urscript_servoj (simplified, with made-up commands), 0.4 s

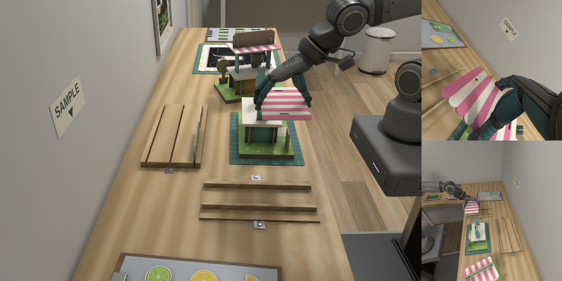R joints 63 -28 75 110 21 41 7, 452 166 1006, 1 -3 -100, 100 1 1, 81, tips 12 -17 99, 18 91 103, 4 87 105. Torso joints 467. Base. Camera 609 879 1385, 0 -84 -55, -100 1 -1
servoj([1.0909, -0.4848, 1.3075, 1.9279, 0.3706, 0.7236, 0.1232])
rq_move(0)
set_thumb([0.012, -0.017, 0.099])
set_index([0.018, 0.091, 0.103])
set_middle([0.004, 0.087, 0.105])
set_torso([0.467])
set_base([0.000, 0.000, 0.0000])

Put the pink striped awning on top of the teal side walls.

servoj([0.9960, -0.3310, 0.9430, 1.9714, 0.3976, 0.7269, -0.2082])
rq_move(8)
set_thumb([0.013, -0.013, 0.101])
set_index([0.017, 0.085, 0.105])
set_middle([0.004, 0.086, 0.105])
